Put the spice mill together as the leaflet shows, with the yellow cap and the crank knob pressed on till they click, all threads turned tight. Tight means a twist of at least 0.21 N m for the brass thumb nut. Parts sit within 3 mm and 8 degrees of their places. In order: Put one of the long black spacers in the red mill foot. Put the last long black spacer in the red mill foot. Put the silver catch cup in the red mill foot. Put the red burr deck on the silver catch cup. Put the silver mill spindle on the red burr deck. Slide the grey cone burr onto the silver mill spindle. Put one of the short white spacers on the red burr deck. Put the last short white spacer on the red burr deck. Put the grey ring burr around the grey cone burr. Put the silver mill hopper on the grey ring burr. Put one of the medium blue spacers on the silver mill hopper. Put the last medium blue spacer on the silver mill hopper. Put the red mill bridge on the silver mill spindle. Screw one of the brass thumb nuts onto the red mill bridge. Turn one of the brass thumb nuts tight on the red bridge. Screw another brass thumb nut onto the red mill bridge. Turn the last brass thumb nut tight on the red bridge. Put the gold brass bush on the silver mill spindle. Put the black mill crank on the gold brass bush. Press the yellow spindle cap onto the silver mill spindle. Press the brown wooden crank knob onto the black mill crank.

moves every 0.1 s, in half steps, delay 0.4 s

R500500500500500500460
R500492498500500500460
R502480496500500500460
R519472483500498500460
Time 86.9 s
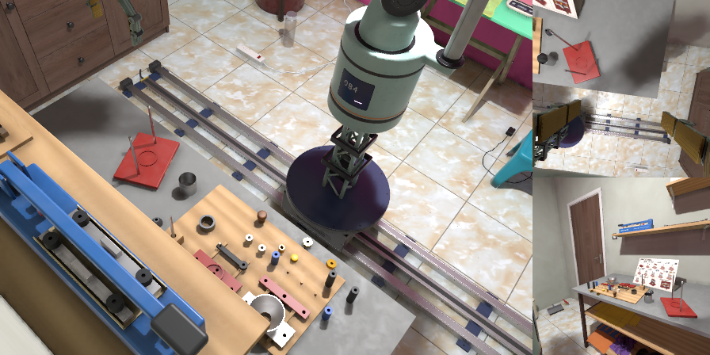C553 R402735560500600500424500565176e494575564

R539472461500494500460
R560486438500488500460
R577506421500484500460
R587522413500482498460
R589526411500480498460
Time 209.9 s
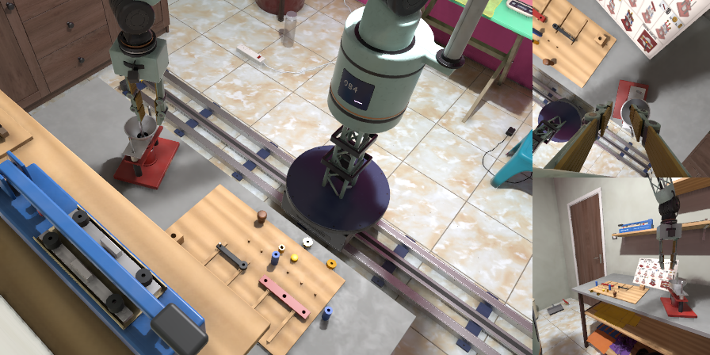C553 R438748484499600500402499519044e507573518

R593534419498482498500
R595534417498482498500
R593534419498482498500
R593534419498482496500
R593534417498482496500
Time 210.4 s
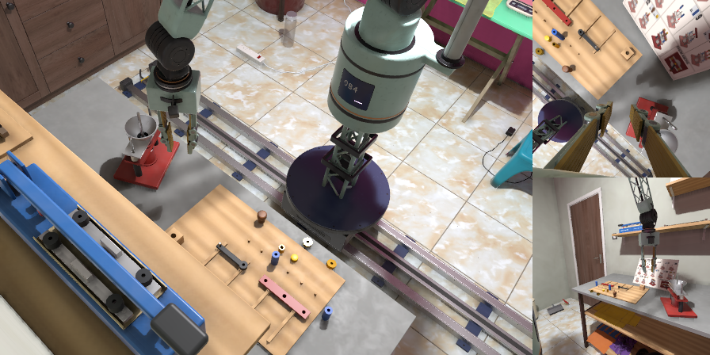C553 R462756464499600501400499504044e515573503

R595536417498482498500
R595536417498482498500
R593534419498482498500
R591534419496482498500
R593534417496482496500
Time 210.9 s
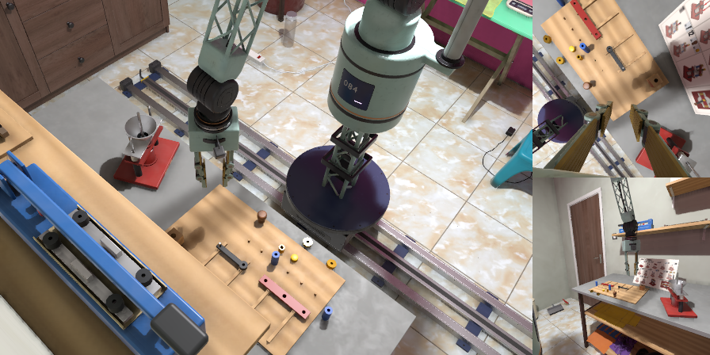C553 R487766442499600501401499488044e526577483

R593534417496484496500
R591536419498482498500
R587540425498484498500
R564546442496488498500
R541550465
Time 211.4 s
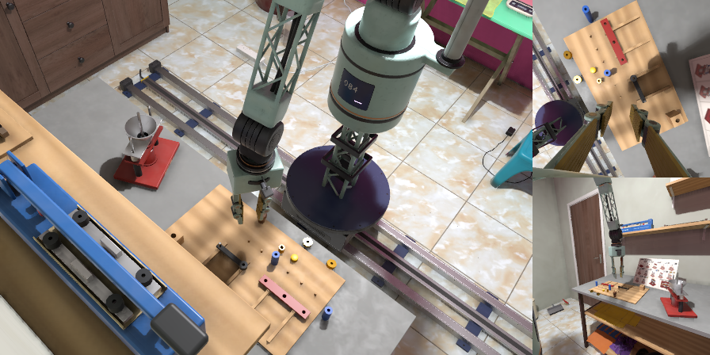C553 R515776418499600501405500470044e543585461

R519542483
R506528492
R498514498
R498506500
hold
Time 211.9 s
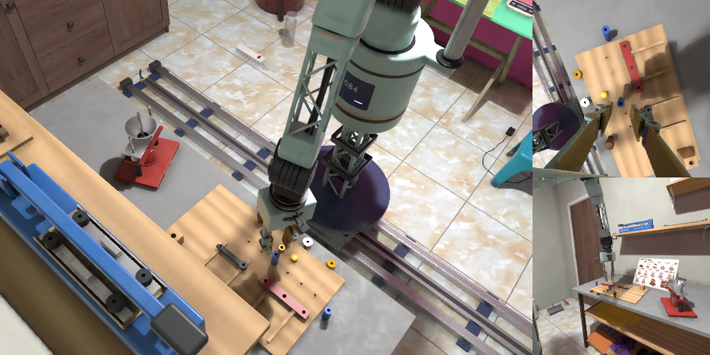C553 R530787406499600502408500462044e552593448

hold
R500500500500498500500
hold
hold
hold
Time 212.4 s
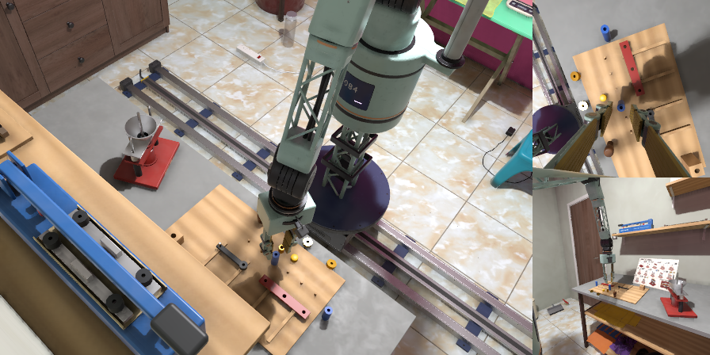C553 R530790405500600500408500462044e551597447

R500510500
R500520500
R500534500
R500542500
R500538498
R500526500
